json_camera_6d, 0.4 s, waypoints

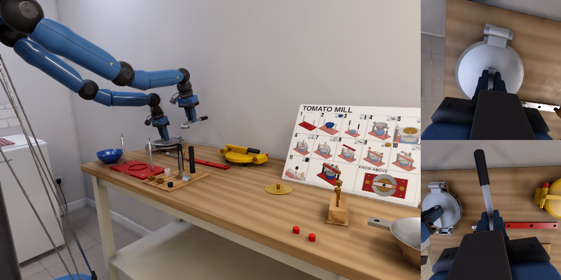R -91 -104 1481, 19 88 43, 84 8 -54, 14. L -252 -13 1643, 23 89 40, 73 11 -67, 16. Base. Camera 403, -5 -97 -22
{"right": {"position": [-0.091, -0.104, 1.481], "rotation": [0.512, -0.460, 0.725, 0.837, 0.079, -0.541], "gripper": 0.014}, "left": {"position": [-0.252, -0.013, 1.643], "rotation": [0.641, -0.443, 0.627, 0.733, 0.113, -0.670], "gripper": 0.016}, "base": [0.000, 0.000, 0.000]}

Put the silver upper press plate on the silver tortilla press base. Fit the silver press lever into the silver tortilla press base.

{"right": {"position": [-0.091, -0.105, 1.481], "rotation": [0.512, -0.462, 0.725, 0.837, 0.079, -0.541], "gripper": 0.000}, "left": {"position": [-0.251, -0.005, 1.644], "rotation": [0.641, -0.445, 0.626, 0.733, 0.113, -0.670], "gripper": 0.000}, "base": [0.000, 0.000, 0.000]}
